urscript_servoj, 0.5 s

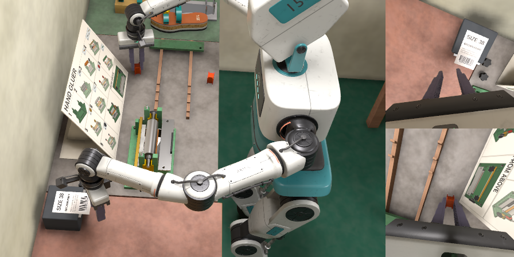R joints 91 48 -108 71 -83 74 -80, 546 -374 43, 0 0 -100, 98 20 0, 22. L joints 88 30 -86 49 -93 91 46, 618 301 115, 0 -1 -100, 46 -89 0, 43. Torso joints 357. Base. Camera 407 1136 1616, -4 -61 -79, -100 -1 5
servoj([1.5967, 0.8445, -1.8873, 1.2386, -1.4569, 1.3001, -1.3935]) # right
rq_move(211) # right
servoj([1.5325, 0.5233, -1.5082, 0.8486, -1.6178, 1.5839, 0.7989]) # left
rq_move(169) # left
set_torso([0.357])
set_base([0.000, 0.000, 0.0000])

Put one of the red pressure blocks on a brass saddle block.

servoj([1.7554, 0.8043, -1.8500, 1.4764, -1.4309, 1.4441, -1.4956]) # right
rq_move(255) # right
set_base([0.000, 0.000, 0.0001])
